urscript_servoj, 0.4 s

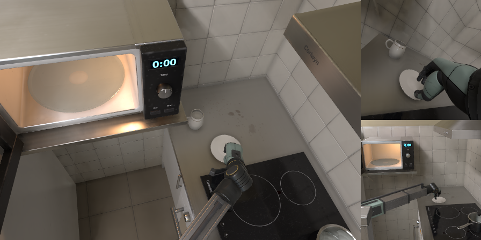R joints 55 89 194 169 32 -45 -42, 637 -685 79, 24 -12 -96, 86 -44 27, 25, tips 15 27 124, 23 67 126, 6 67 126, -10 40 66. Torso joints 652. Camera 244 -291 1045, 52 -22 -83, -27 -96 8
servoj([0.9617, 1.5607, 0.194, 0.169, 0.5638, -0.7849, -0.7327])
rq_move(188)
set_thumb([0.015, 0.027, 0.124])
set_index([0.023, 0.067, 0.126])
set_middle([0.006, 0.067, 0.126])
set_ring([-0.010, 0.040, 0.066])
set_torso([0.652])

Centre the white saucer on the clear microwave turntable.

servoj([0.9614, 1.5495, 0.195, 0.171, 0.5696, -0.7755, -0.7407])
rq_move(187)
set_thumb([0.015, 0.026, 0.124])
set_ring([-0.010, 0.041, 0.066])
